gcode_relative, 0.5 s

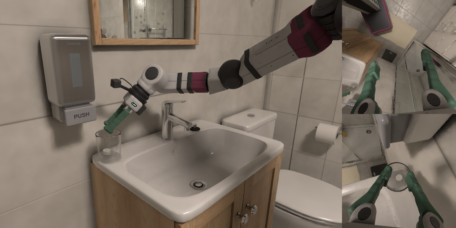R 650 -360 957, 68 18 -71, 25 -97 0, 35. L 271 287 1177, 0 0 -100, 0 100 0, 100. Camera 456 365 1208, 0 -96 -28, -100 0 0

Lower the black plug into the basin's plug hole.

T1 G91 G1 X-54.8 Y-53.1 Z45.0 A1.4 B3.6 C-5.3 S29.9
